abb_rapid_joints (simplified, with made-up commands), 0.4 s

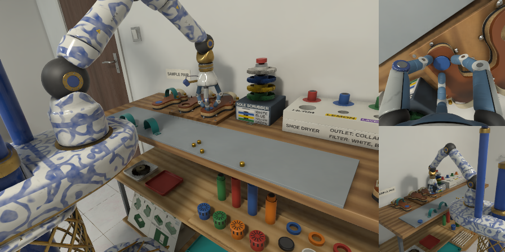R joints 5 41 -5 93 5 46 -42, 561 -70 60, 0 0 -100, 86 50 0, 42, tips 0 -29 146, 25 14 146, -25 14 146. Torso joints 541. Base. Camera -159 -640 370, 66 64 -40, 66 -74 -10
MoveAbsJ [4.5,41.2,-4.9,93.1,4.6,45.8,-41.7], v10, fine, tool0;
g_MoveTo 42.0;
Set_thumb [0.0,-29.1,146.1];
Set_index [25.3,14.4,145.9];
Set_middle [-25.0,14.1,146.0];
Set_torso [540.9];
Set_base [0.0,0.0,0.0];

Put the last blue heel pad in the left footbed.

MoveAbsJ [4.5,40.5,-5.0,93.1,4.5,46.5,-41.6], v20, fine, tool0;
g_MoveTo 44.5;
Set_thumb [0.0,-30.0,146.5];
Set_index [26.4,15.9,146.3];
Set_middle [-26.5,15.9,146.3];
